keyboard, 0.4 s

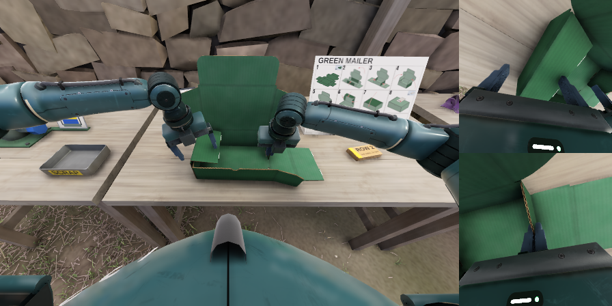R 142 380 377, 1 95 31, 100 0 -4, 2. L -101 344 347, 17 97 14, 94 -21 28, 101. Base. Head 0 46. Camera 1205, 0 72 70, 100 0 0

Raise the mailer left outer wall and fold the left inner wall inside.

R> x2 L> d8 s23 k4 q27 l1 z8
